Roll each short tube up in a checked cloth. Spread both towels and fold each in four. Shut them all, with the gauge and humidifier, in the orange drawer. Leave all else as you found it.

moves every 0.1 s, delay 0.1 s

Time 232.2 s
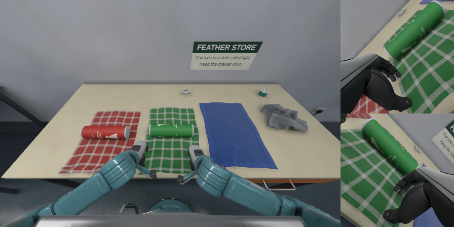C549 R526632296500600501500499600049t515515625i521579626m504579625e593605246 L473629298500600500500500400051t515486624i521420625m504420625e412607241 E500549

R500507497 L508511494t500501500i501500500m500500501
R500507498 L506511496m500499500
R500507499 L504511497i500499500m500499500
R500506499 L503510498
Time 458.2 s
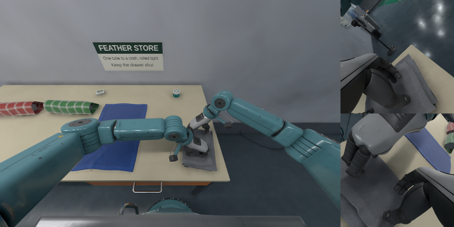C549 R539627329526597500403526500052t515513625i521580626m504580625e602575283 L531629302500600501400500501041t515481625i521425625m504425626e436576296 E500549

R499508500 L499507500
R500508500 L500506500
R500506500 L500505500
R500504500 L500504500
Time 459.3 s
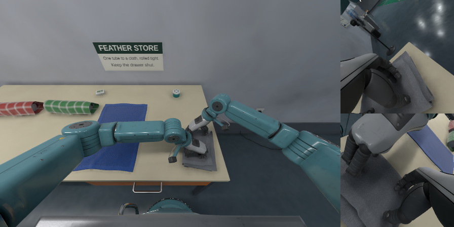C549 R539631329526596500404526500052t515513625i521580626m504580625e601576283 L530633302500600501400500501041t515481625i521425625m504425626e435578295 E500549

L500503500
L500503500
L500503500
hold
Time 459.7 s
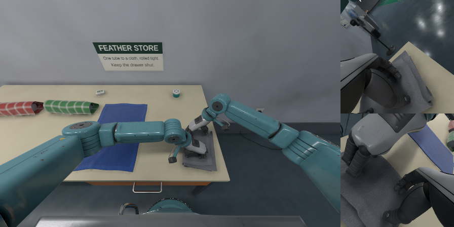C549 R539631329526596500404526500052t515513625i521580626m504580625e601576283 L530634302500600501400500501041t515481625i521425625m504425626e435578294 E500549

L500502500
Lm500500499
L500502500
Lt500501499
L500502500
hold
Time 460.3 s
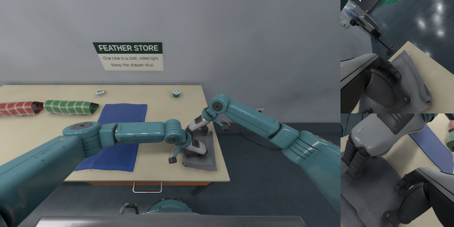C549 R539631329526596500404526500052t515513625i521580626m504580625e601576283 L530634302500600501400500501041t515481624i521425625m504425625e436579294 E500549

Lt500501500
hold
Lt500501501m500500501
R503500500
R507500500 L499502500
R511500500
R513501500
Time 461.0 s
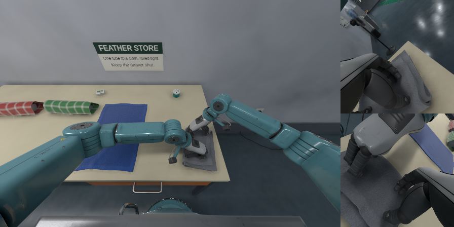C549 R540631329526596500404526500052t515513625i521580626m504580625e602576282 L530635302500600501400500501041t515481624i521425625m504425626e436579294 E500549

R514501500 L500502500
R513500500 L500503500
R513500500 Li500499501
R513500500
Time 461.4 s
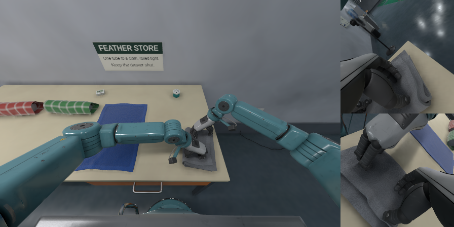C549 R546631329526597500403526500052t515513625i521580626m504580625e605575280 L530635302500600501400500501041t515481624i521425625m504425626e436579294 E500549

R512500500
R512501500
R512501500
R511500500 Lm500499499
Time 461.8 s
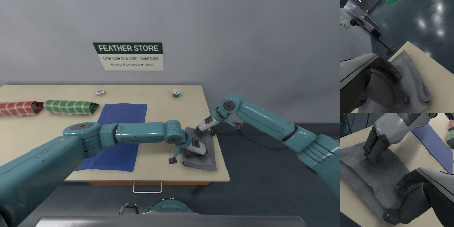C549 R551631329526597500403526500052t515513625i521580626m504580625e608575278 L530635302500600501400500501041t515481624i521425626m504425626e436579294 E500549

R510500500
R510500500 Li500499499
R510500500 L499503500
R510500500
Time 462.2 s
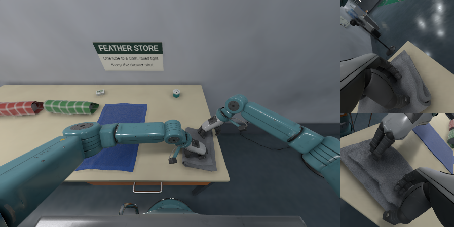C549 R556631329526597500403526500052t515513625i521580626m504580625e610574277 L530635302500600501400500501041t515481624i521425626m504425624e436579294 E500549

R509500500 Li499498500m500500501
R508500500
R508501500 Lt501502500
R508501500
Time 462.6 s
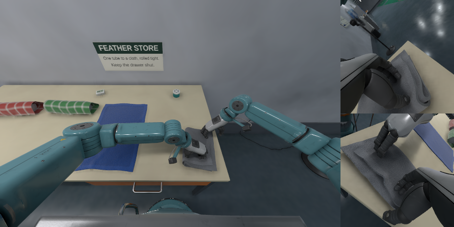C549 R559631329526597500403526500052t515513625i521580626m504580625e612573275 L530635302500600501400500501041t515481624i520425625m504425625e436579294 E500549

R507500500 Li501499500
R506500500 Li501499501
R506500500
R506500500
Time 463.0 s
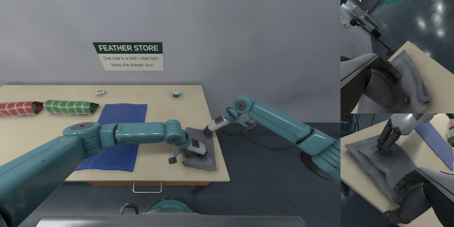C549 R562631329526597500403526500052t515513625i521580626m504580625e613572274 L530635302500600501400500501041t515482624i521425625m504425625e436579294 E500549

R506500501
R506499501 Lt501501501
R505496500
R504491500 Lt502502501i500499500m501499501
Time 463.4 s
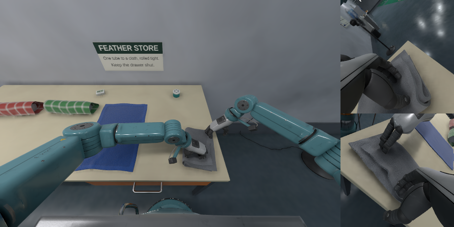C549 R565631329526596500404526500052t515513625i521580626m504580625e614572273 L530635302500600501400500501041t515481624i521425626m504425625e436579294 E500549

R503488500
R502488500
R502491500 Lt501502500m500499500
R501494501
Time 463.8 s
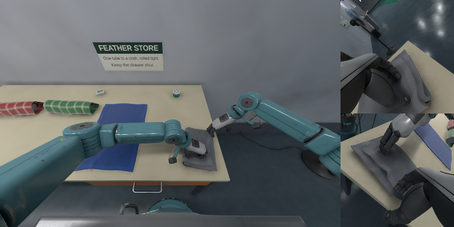C549 R566627329526597500403526500052t515513625i521580626m504580625e616570273 L530635302500600501400500501041t516481625i521425626m505425626e436579294 E500549

R500497501 Lm499499500
R500499500
Lt500502500
hold
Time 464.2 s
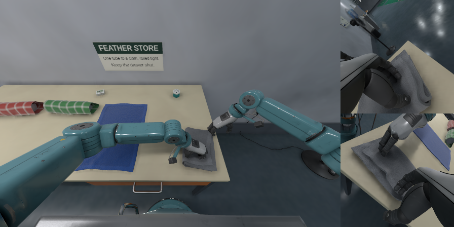C549 R567625329526596500404526500052t515513625i521580626m504580625e616569273 L530635302500600501400500501041t516481625i521425626m504425626e436579294 E500549

L499502500t500504500i501498500m500498500
R499498501500501501500 L499496500499499500500i501497499
R499495502500502503500 L499489500t501505499i500496499m500496499
R498493504500504504500 L500482500499498500500t501506499i500495499m500495499
R497492505500506504500 L499477501500496500500t500504500i500497501m500497500
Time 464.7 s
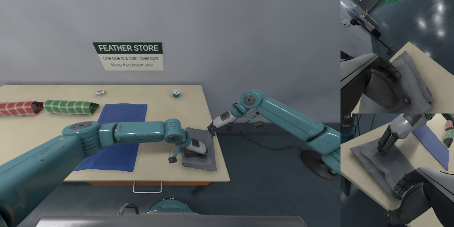C549 R566624329524597499403524502052t515513625i521580626m504580625e617569273 L530633302500600500400500500046t515484624i522422625m504423625e435578295 E500549

R495492508500509503500 L497479502500493500500t499501501i500499501
R493493510501513503500 L494484504499489500500
R490494515502516503500 L488487511500486500500
R488494518502517503500e495499506 L481489518500484500500t500499500
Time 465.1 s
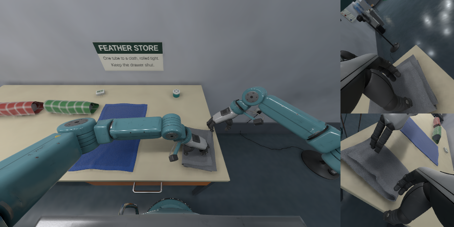C549 R564621332519598497403519515052t515513625i521580626m504580625e616569273 L529624303500600499401500489053t515488625i521420626m504420625e433576296 E500549

R486494523501517503500e492499510 L474490525500483500500
R486494525501518503500 L469490530500483500500
R484495527502518503500 L466492534500484500500
R484495528502518503500 L465493537500484500500
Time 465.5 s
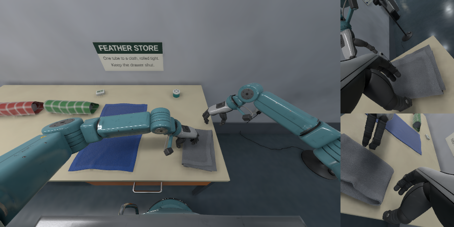C549 R558618341514599494409515540052t515513625i521580626m504580625e613569277 L518620313500600499406500466052t515487625i521420626m504420625e424574295 E500549

R484496528502518503500 L465494538500483500500
R484497527502517503500 L466495538500483500500
R486499525502517502500 L470498536500483500500e486493497
R487499523502517502500 L473500534500482501500e491494499
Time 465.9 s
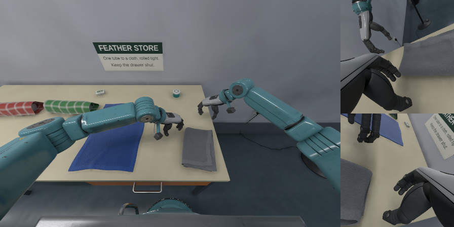C549 R551617353508599494422510562052t515513625i521580626m504580625e606571283 L504617329501600499417500444052t515487625i521420626m504420625e414572293 E500549

R488500521502517501500 L476500533500482501500
R488501520502516501500 L478500533500482500500
R488501520502516501500 L478500533500482500500
R488501520501516500500 L479501533500482501500
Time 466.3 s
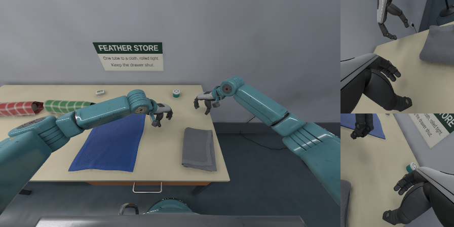C549 R546617362504600494440507580052t515513625i521580626m504580625e599572287 L493617343501600499435499424052t515487625i521420626m504420625e412570292 E500549

R489501520501516500500 L480501534500482501500
R489502519502516500500 L480502536500482500500
R489503519502516500500 L481502536500482500500
R489503519502516501500 L482502536500483501500
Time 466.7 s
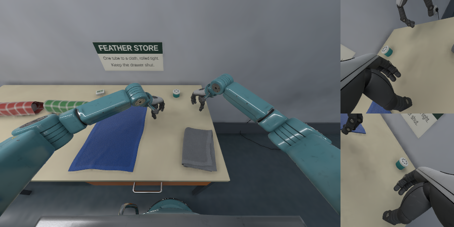C549 R541617371502600495461505592052t515513625i521580626m504580625e591572292 L484618358500600498458498409052t515487625i521420626m504420625e414570294 E500549

R490503518502516501500 L482503537500482501500e516494509
R490504517502516500500 L482505537500482500500e519493510
R491505516501515500500 L485505534501484500500
R492504514501513500500 L488504530501486500500
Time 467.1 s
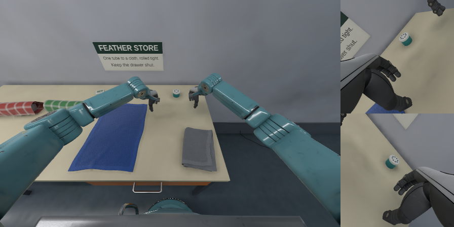C549 R536619379501600497484503599052t515513625i521580626m504580625e581572296 L476619373500600497483497402052t515487625i521420626m504420625e421567297 E500549

R495503510501509500500 L491504523500490501500
R497502507501506500500 L494503516500493501500
R498501503501503500500 L497501508
L500500502501499500500
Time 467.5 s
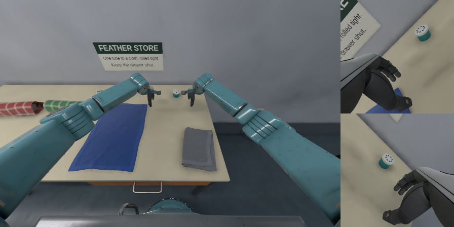C549 R534620383500600498498502600052t515513625i521580626m504580625e573571298 L472621384500600497499497400052t515487625i521420626m504420625e430566300 E500549

L500500500
hold
hold
B500506500
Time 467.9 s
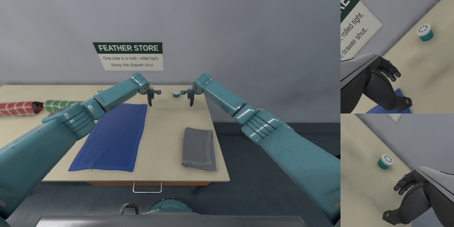C549 R533620384500600498499502600052t515513625i521580626m504580625e573571298 L472621384500600498500498400052t515487625i521420626m504420625e430566300 E500549

B501516500
R498500500 B502528500
B503539500
B504547499
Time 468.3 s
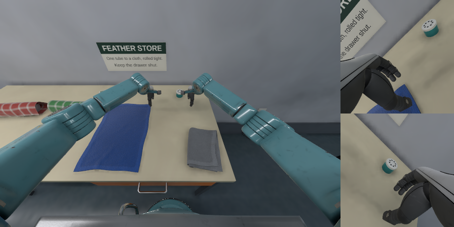C549 R533620384500600498499502600052t515513625i521580626m504580625e575571298 L472621384500600498500498400052t515487625i521420626m504420625e432566300 E500549

B505554499
B505559500
B505562500
B505563499
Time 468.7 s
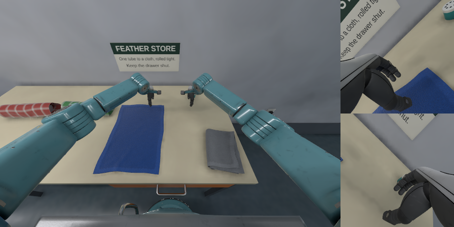C549 R533620384500600498499502600052t515513625i521580626m504580625e576571297 L472621384500600498500498400052t515487625i521420626m504420625e434566300 E500549

B505562499
B505559500
B505553500
B504545500
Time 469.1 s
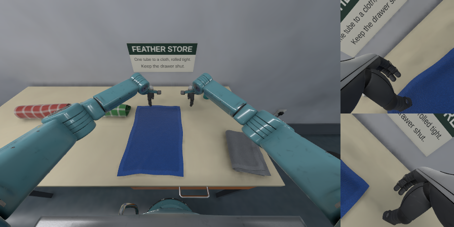C549 R534620384500600498499502600052t515513625i521580626m504580625e576571298 L472621384501600498500498400052t515487625i521420626m504420625e434566300 E500549

B503536499
B502526499
B501516500
hold
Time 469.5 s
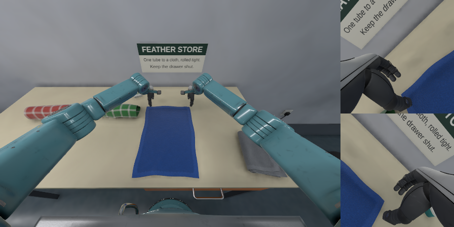C549 R534620384500600498499502600052t515513625i521580626m504580625e574571298 L472621384501600498500498400052t515487625i521420626m504420625e432566300 E500549

hold
hold
hold
hold
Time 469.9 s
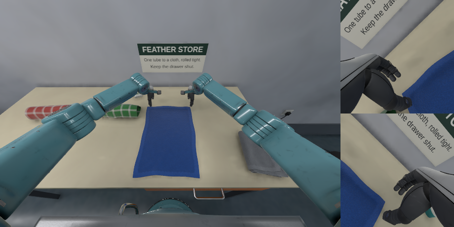C549 R533620384500600498499502600052t515513625i521580626m504580625e572571298 L472621384500600498500498400052t515487625i521420626m504420625e430566300 E500549

hold
hold
R498506501 L497506501
R496513502 L494513502
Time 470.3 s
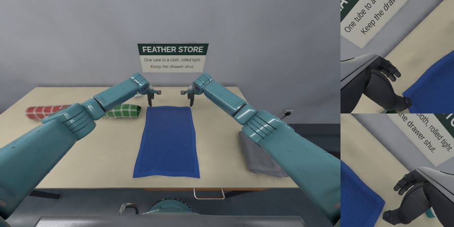C549 R533620384500600498499502600052t515513625i521580626m504580625e573571298 L472621384500600498500498400052t515487625i521420626m504420625e430566300 E500549

R494520503 L492519502
R494523504 L491521502
R494522503500501500500 L492520502
R496518502 L494517502500499500500
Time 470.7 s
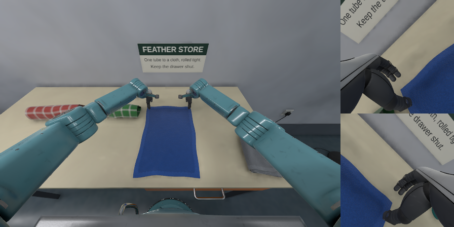C549 R531629385500600498499502600052t515513625i521580626m504580625e568572298 L468629385500600498500498400052t515487625i521420626m504420625e431568299 E500549

R498515501 L497514501
R499512501 L499511500
R500510500 L500510500
R500508500 L500509500
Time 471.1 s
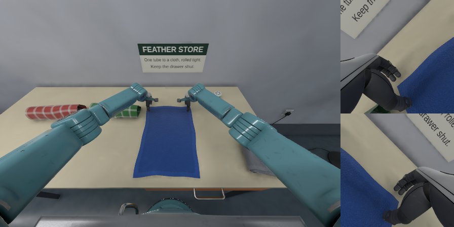C549 R530635385500600498500502600052t515513625i521580626m504580625e563573298 L467635385500600498501498400052t515487625i521420626m504420625e434570299 E500549

R501506500 L501506500
R500504500 L500504500
R500502500499500500500
R500501500 L500501500
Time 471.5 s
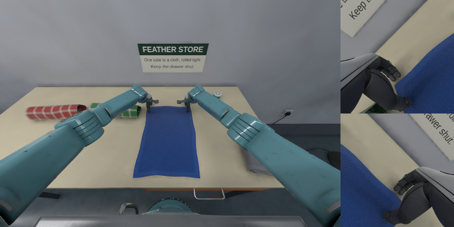C549 R530637385500600498500502600052t515513625i521580626m504580625e562573297 L467637385500600498501498400052t515487625i521420626m504420625e435571299 E500549

hold
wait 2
R500501500 L500501500
R500502500 L500502500
R500504500 L500503500
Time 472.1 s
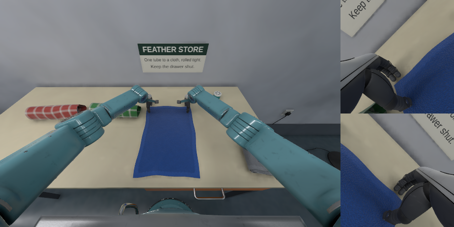C549 R530637385500600497500503600052t515513625i521580626m504580625e561573298 L467637386500600498501498400052t515487625i521420626m504420625e436571299 E500549

R500504500 L500503500
R500504500 L500504500
Rt501500500 L500504500
R500505500 L500504500
